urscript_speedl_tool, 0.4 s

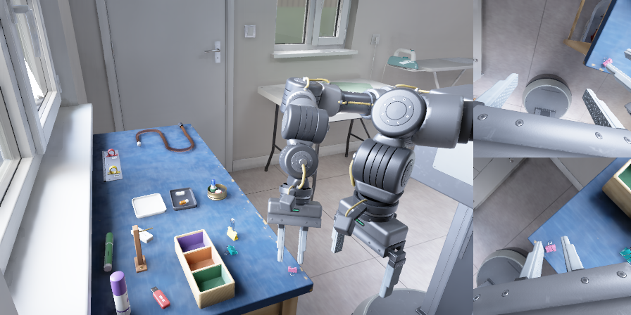R 123 497 550, -5 93 -37, -99 0 13, 31. L 232 437 459, 0 100 0, -44 0 90, 110. Camera 545, 1 43 90, 100 -1 0

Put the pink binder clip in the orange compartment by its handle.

speedl(in_tool([-0.012, -0.012, 0.053, -0.01, 0.01, 0.02]), a=5) # right
rq_move(183) # right
speedl(in_tool([0.000, 0.000, 0.000, 0.00, 0.00, 0.00]), a=5) # left
rq_move(0) # left
